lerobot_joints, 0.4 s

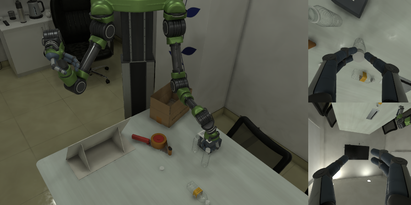R joints 42 42 131 44 -97 -116, 550 -363 1479, 66 64 -38, -73 67 -14, 54, tips 0 -36 146, 12 35 147, -12 35 146. L joints 12 18 78 -27 -67 -135, 609 375 906, -1 0 -100, 61 79 -1, 20, tips 0 19 145, 12 -14 145, -12 -21 146. Torso joints 731. Base. Camera 1646 -131 2131, -77 12 -62, 13 99 2
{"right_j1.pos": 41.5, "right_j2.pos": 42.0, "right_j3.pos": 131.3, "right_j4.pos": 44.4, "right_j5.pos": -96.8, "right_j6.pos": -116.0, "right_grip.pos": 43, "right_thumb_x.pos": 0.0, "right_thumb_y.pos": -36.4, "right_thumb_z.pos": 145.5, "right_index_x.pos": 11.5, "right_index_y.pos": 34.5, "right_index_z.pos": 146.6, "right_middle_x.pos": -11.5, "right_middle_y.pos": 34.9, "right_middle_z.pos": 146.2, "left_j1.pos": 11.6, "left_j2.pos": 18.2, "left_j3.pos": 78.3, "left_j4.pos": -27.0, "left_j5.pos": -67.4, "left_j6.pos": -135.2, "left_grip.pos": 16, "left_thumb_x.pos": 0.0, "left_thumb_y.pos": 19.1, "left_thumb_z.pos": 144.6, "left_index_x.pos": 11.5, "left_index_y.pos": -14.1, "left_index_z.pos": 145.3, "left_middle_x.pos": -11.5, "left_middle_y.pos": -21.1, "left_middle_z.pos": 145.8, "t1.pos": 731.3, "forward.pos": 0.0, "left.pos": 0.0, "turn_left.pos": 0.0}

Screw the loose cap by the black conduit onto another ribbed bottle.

{"right_j1.pos": 41.5, "right_j2.pos": 42.0, "right_j3.pos": 131.3, "right_j4.pos": 44.3, "right_j5.pos": -96.8, "right_j6.pos": -116.0, "right_grip.pos": 43, "right_thumb_x.pos": 0.0, "right_thumb_y.pos": -36.6, "right_thumb_z.pos": 145.6, "right_index_x.pos": 11.5, "right_index_y.pos": 34.4, "right_index_z.pos": 146.6, "right_middle_x.pos": -11.5, "right_middle_y.pos": 35.2, "right_middle_z.pos": 146.2, "left_j1.pos": 12.7, "left_j2.pos": 16.8, "left_j3.pos": 82.8, "left_j4.pos": -21.1, "left_j5.pos": -65.1, "left_j6.pos": -146.9, "left_grip.pos": 4, "left_thumb_x.pos": 0.0, "left_thumb_y.pos": 6.9, "left_thumb_z.pos": 140.0, "left_index_x.pos": 11.5, "left_index_y.pos": -7.8, "left_index_z.pos": 143.0, "left_middle_x.pos": -11.5, "left_middle_y.pos": -7.8, "left_middle_z.pos": 141.6, "t1.pos": 731.2, "forward.pos": 0.0, "left.pos": -0.1, "turn_left.pos": 0.0}
